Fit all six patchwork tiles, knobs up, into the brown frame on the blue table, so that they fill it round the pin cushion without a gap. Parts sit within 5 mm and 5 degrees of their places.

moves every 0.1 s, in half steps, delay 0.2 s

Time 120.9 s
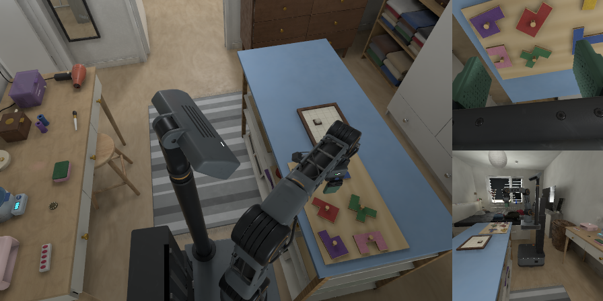C554 R574695366501600501487499599094e518647303

hold
B500500502
B500500506
B499500513
B499500521
B499500528
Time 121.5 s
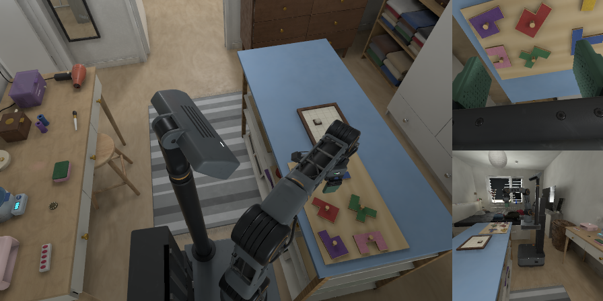C554 R573695367500600501485499599094e518647303

B498500533
B498500538
R498500500 B498500544
B497500550
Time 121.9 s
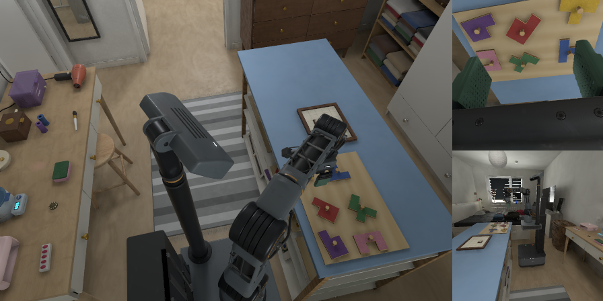C554 R565695374500600501476499597094e516647305

R498500500 B497500555
B497500560
B497500564
B496500568
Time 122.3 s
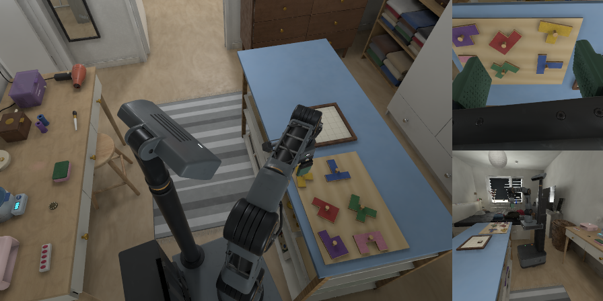C554 R549695384500600501460499592094e512646308

B496500572
B496500576
B496500579
B496500581
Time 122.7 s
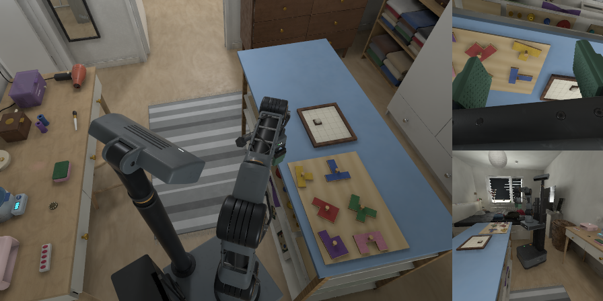C554 R527695393500600501441499581094e507646311

R498500500 B496500583
B496500584
B495500585
B495500586
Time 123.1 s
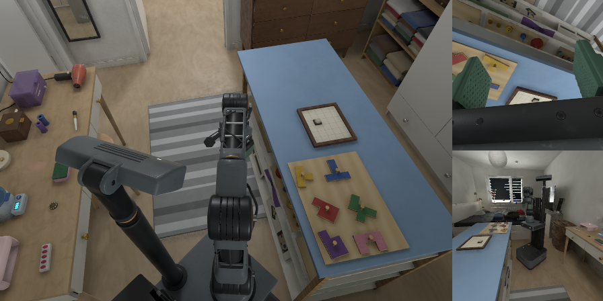C554 R499695397500600501423500564094e501647313

B495500585
B496500585
B496500584
B496500582
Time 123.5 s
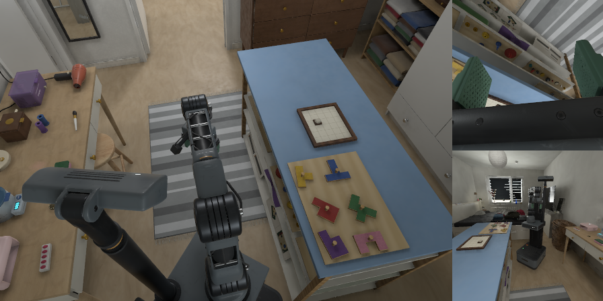C554 R471695394500600501410500543094e493647313

B495500579
B496500576
B496500573
B496500570
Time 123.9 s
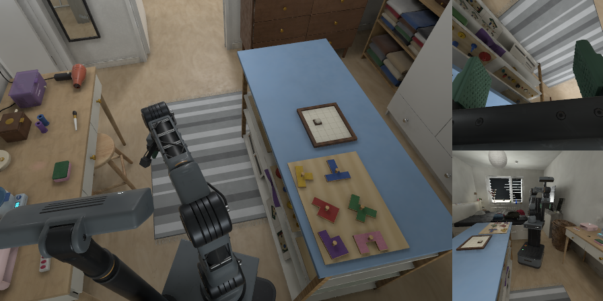C554 R445695384500600501402500520094e487647311

B496500566
B497500561
R502500502 B497500555
B497500550
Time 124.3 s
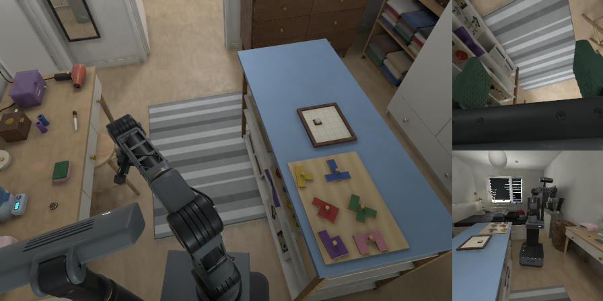C554 R427695372500600501400500500094e482647309

B497500545
B498500539
B498500533
B499500526
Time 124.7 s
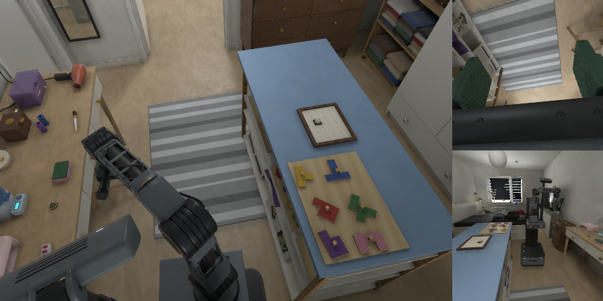C554 R415695362499600501401500486094e479647306

B499500520
R500500502 B499500513
R502498502 B499500507
B502500503
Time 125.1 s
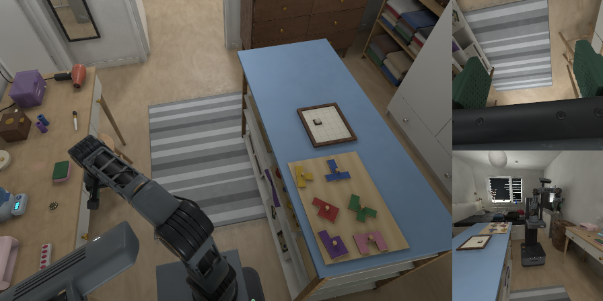C554 R411695356499600500402500479094e478647305

R500500502 B510500503
B521500505
B532500507
B541500509
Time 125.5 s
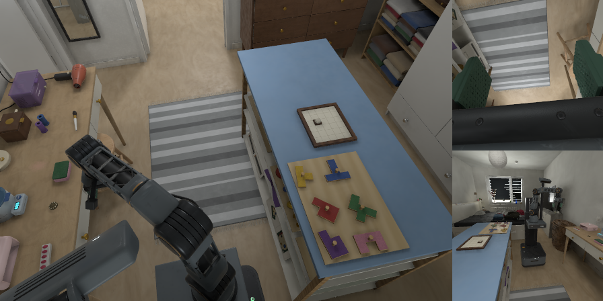C554 R409695359499600501403499478094e476647309

B549500512
B556501516
B562501518
B565501518
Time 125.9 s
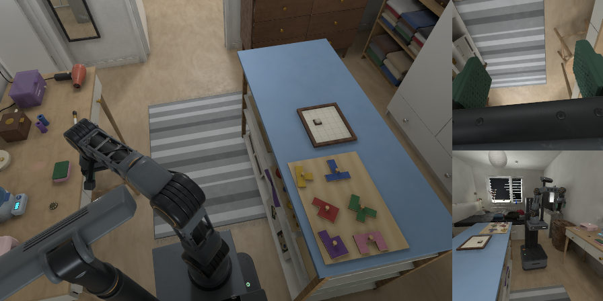C554 R401695377499600500403499474094e471647329

B566501518
B566501519
B563501518
B559501517
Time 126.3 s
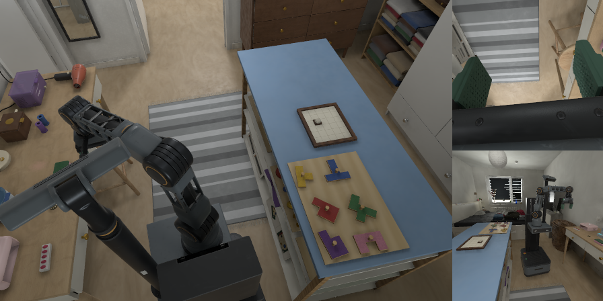C554 R389695399499600500405499469094e461647356

B553501515
B546500512
B537500509
B527500508
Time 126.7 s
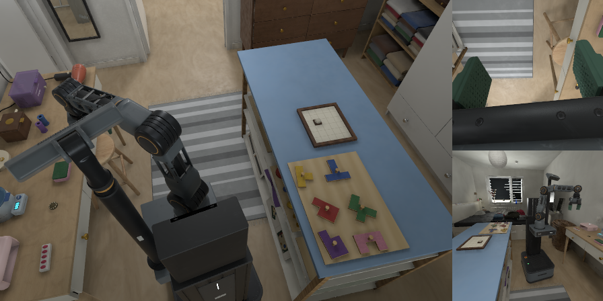C554 R378695418499600500407499464094e453647377

B516500506
hold
hold
B500500500
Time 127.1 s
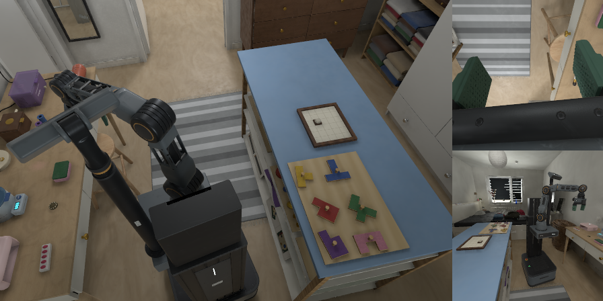C554 R375695424499600500407499463094e449647384

B501500498
B501500494
B502500487
B503500480
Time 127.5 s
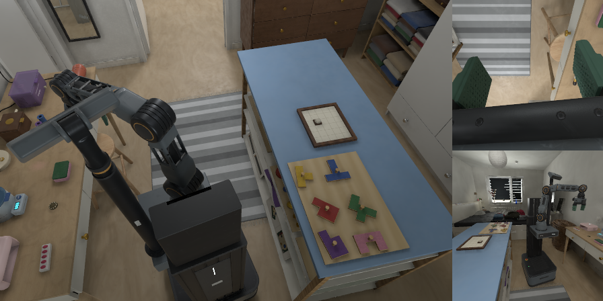C554 R375695425499600500407499464094e450647385

B505500474
B506500469
R500500502 B507500463
B507500458
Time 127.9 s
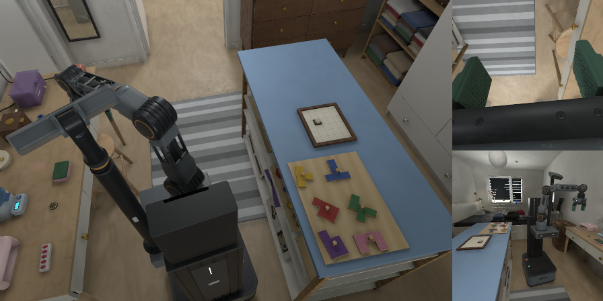C554 R379695433499600500404499470094e450647388

B508500453
R502500500 B510500448
B511499443
B511499438
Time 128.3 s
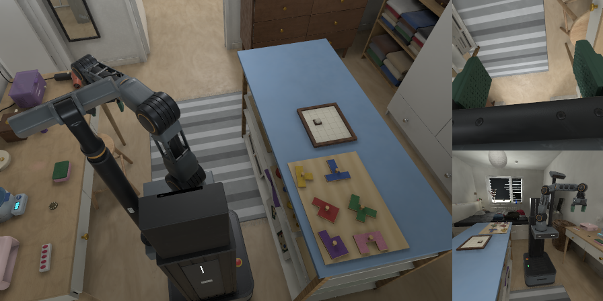C554 R388695447499600501401499484094e453647393

B512499434
B513499431
R497506512 B515499425
B515499422
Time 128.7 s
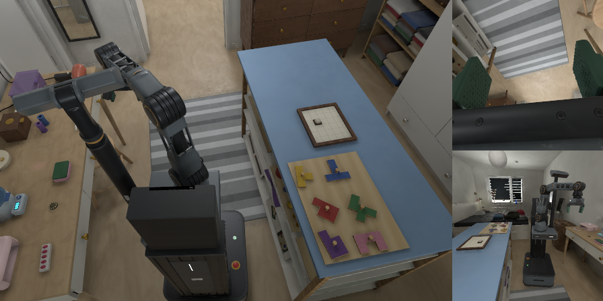C554 R404692461499600502400499503094e456647400

B515499420
B514499419
B514499417
B515499415
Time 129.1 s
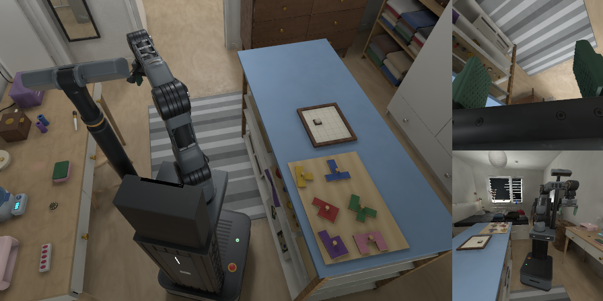C554 R428694483500600501404499527094e462647410

B516499414
B516499413
B515499413
B515499413
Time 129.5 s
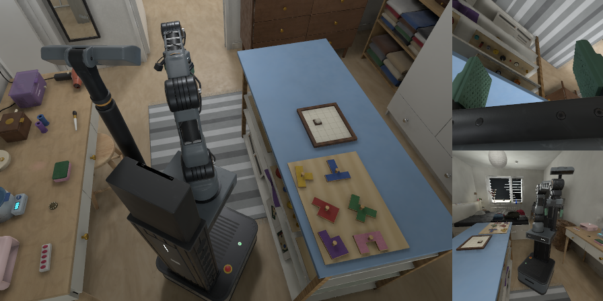C554 R458695495500600501414499551094e472647416

B516499414
B516499413
B517499411
B516499415
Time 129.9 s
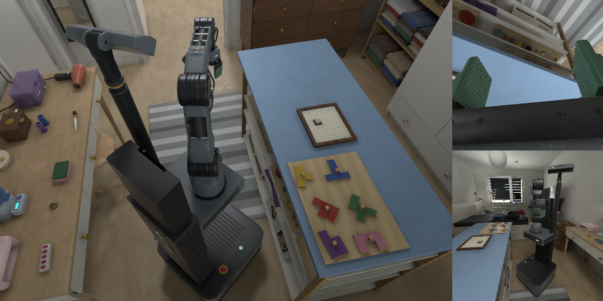C554 R488695499500600501429499570094e483647419

B515499420
B513499423
B512499427
B512499431
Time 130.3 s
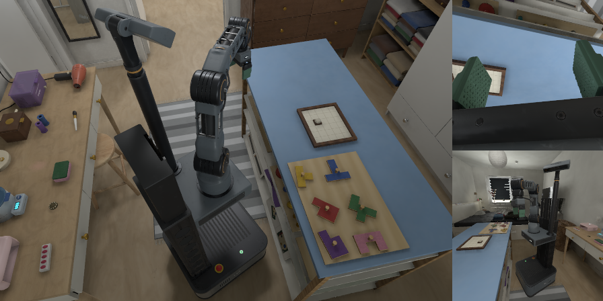C554 R519695496500600501448499585094e494647419

B512499436
B511500440
B510500445
B509500450
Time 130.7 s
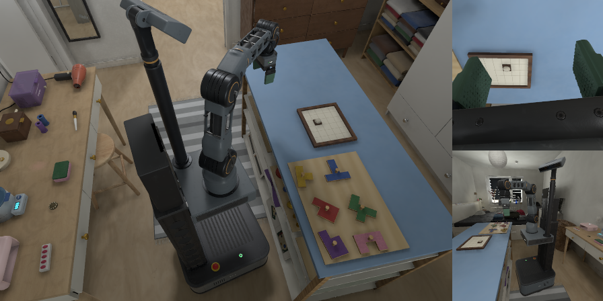C554 R542695488500600501466499594094e502647417

B508500455
B507500459
R484502518 B507500461
R469502533 B505500471
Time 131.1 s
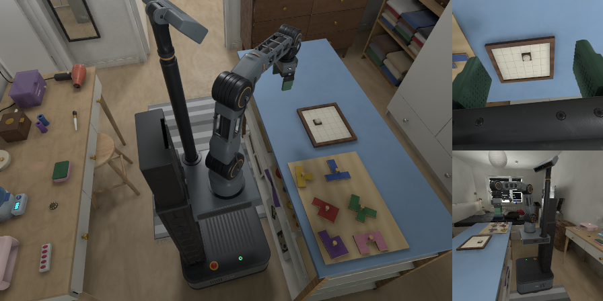C554 R560695476499600502479498598094e507647416

R480502524 B503500479
B503500484
R496498496 B503500491
hold
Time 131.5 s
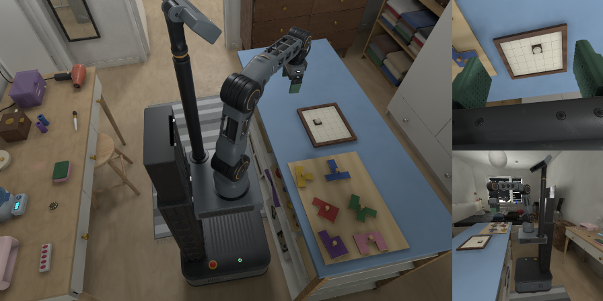C554 R565695475500600500486500599094e509647414

hold
R493498495
hold
hold
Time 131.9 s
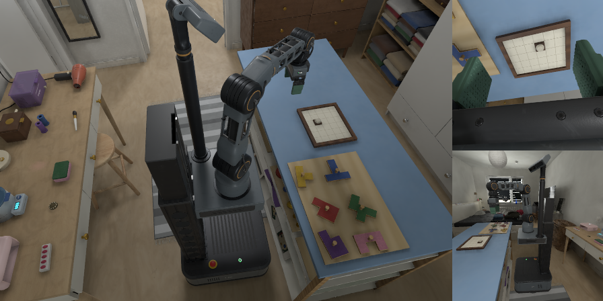C554 R565694474500600501487499599094e508647412

hold
R505510485500508500460
R516520462500518500460
R533530432500532500460
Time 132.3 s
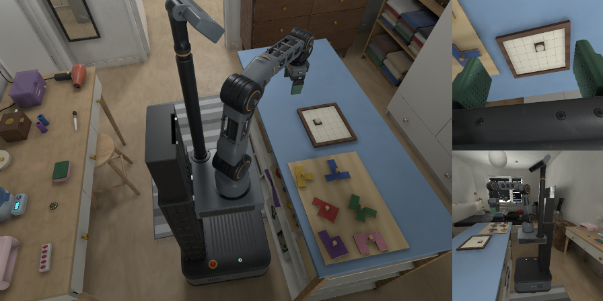C554 R566696471500600501491499600094e508647412

R545542411500542500500
R550548398500548498460
R551550394498552498460
R553550392498552500461
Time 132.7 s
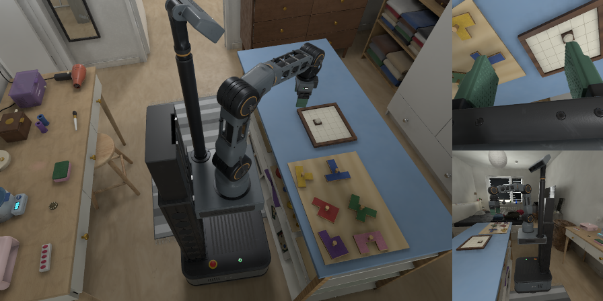C554 R575703454500600501518499598067e505646407

R555550392498552500500
R553550392498550498500
R553550392498550498500
R553550390498552498500
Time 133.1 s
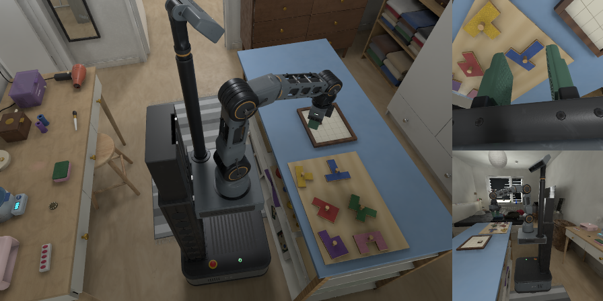C554 R587714431500600501554499584031e507646406

R553552390498552500500
R553552392498552500500
R555550392498552498500
R553550392498550498500
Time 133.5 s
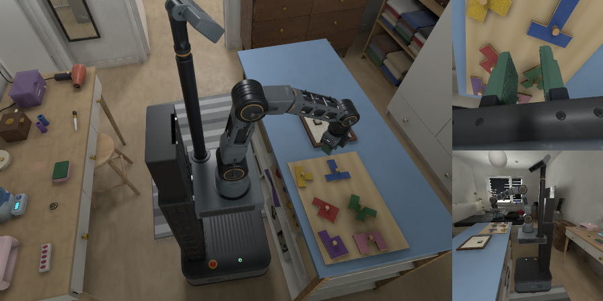C554 R599725407500600500582500557028e518648404

R553550392498550498500
R555552392498552498500
R555552392498552498500
R553552392500552500500
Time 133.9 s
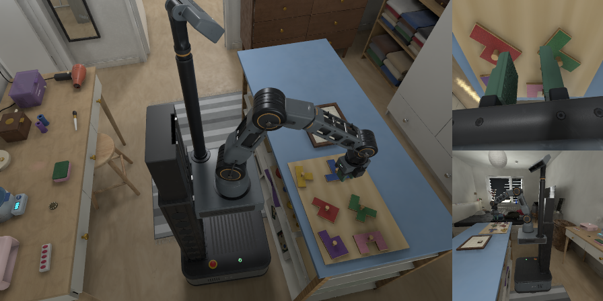C554 R612735383500600500597500522028e533653398

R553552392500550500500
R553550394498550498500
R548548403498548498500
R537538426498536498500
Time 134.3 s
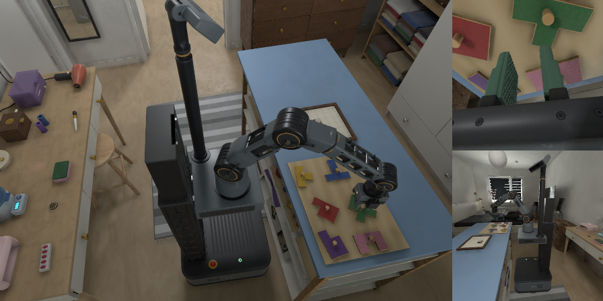C554 R624746359500600501599501484028e548664387

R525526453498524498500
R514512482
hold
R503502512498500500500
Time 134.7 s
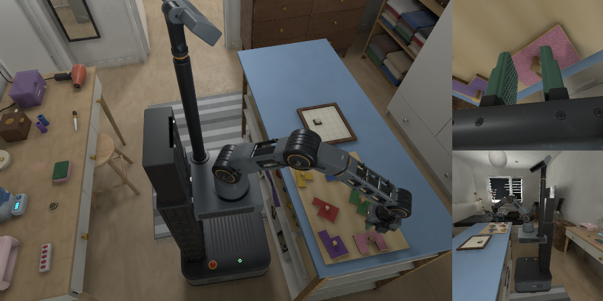C554 R629752346500600501594500465028e555672381

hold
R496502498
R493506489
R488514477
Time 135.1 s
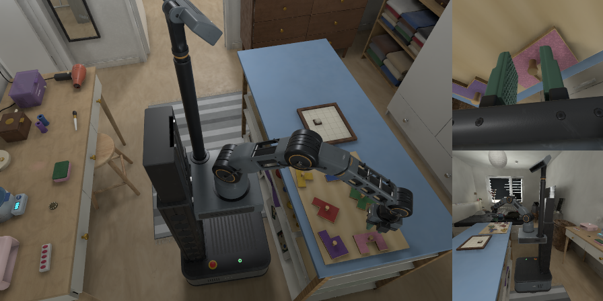C554 R630752347500600500594500465028e555672381

R487528471
R487540473500502500472
R490536483
R493526495
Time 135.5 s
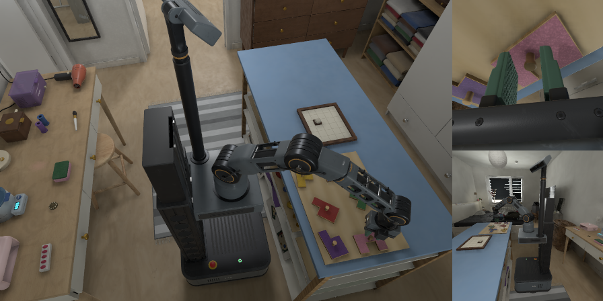C554 R628757340500600500593500465028e556675378

R498512502
hold
hold
hold
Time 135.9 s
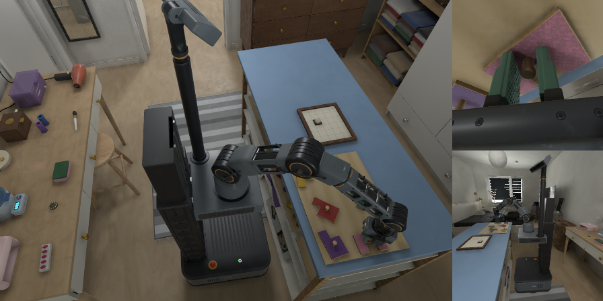C554 R627760339500600500593500464014e557676377

hold
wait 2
R498482504
R497462510498496500500
R494444537498480500500
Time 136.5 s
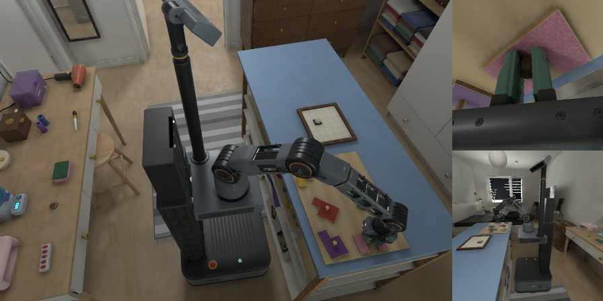C554 R627759339500600500593500464013e556675377

R491442567500462500500
R489460588500444500500
R488484596502432502500
R488498598502426502500
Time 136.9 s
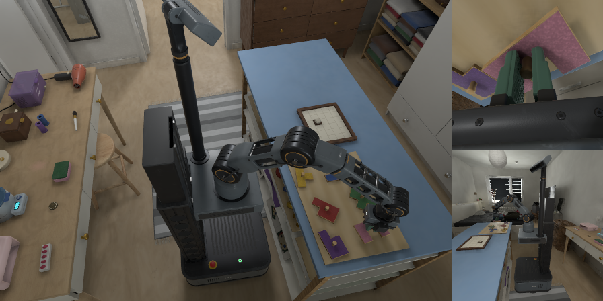C554 R626748351501600499600499491013e551667384

R488502600500424500500
R488502600500426500500
R486502598500426502500
R486502598502426502500
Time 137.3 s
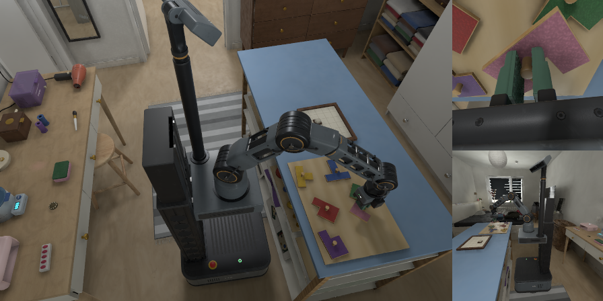C554 R623747372500600500589500546013e547662394

R488502600502426502500
R488502600500426500500
R488502598500426500500
R488502598500426500500
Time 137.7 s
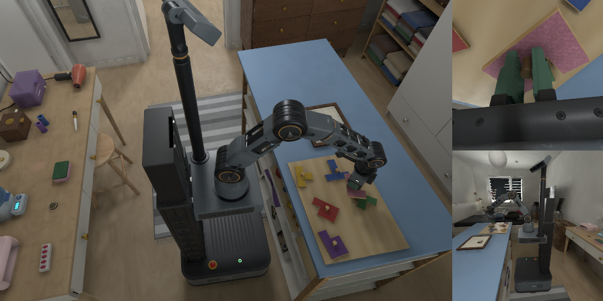C554 R620747393500600499550501587013e545659402

R488502596500426502500
R486500596502426502500
R484500594502426500500
R483498592502426500500
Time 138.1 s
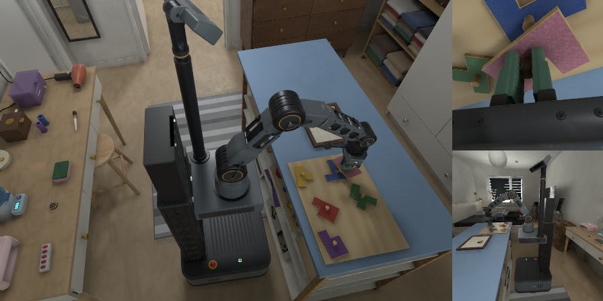C554 R618748415499600499496501600013e543659409

R481498588502426500500
R483498590502426500500
R486500598500424500500
R486502596500426500500
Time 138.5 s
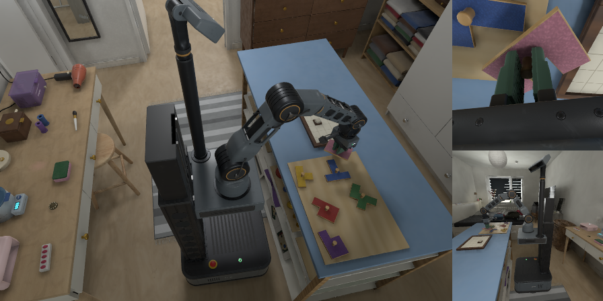C554 R615747435500600499443501582013e542659416

R487506590500432500500
R488516578500444500500
R490526563502456500500
R494530539502474500500
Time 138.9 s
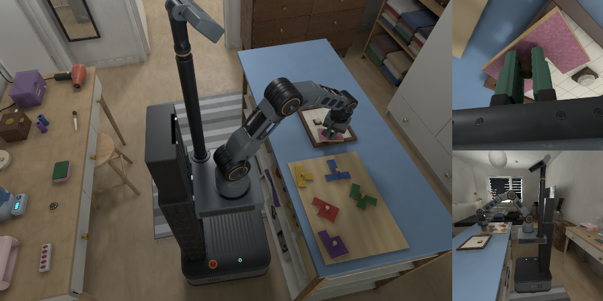C554 R613749455501600499410501543013e543662424

R496528519
hold
R496506502
hold
